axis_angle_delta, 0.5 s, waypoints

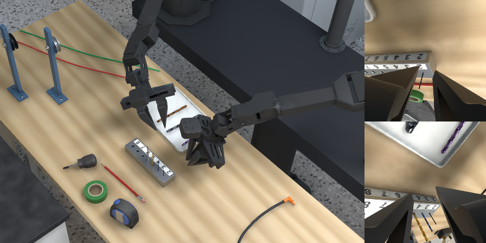R 520 -48 78, 5 59 -81, -75 56 36, 24. L 534 93 75, 46 -31 -83, 48 88 -6, 16. Camera 1212 763 1383, -44 -46 -77, -75 66 3

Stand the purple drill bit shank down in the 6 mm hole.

right position: -0.6 -0.7 0.2; rotation: 0.24 0.97 -0.08 3.6
left position: -7.7 -4.4 -0.3; rotation: 0.25 0.66 0.71 18.7; gripper: 2.4
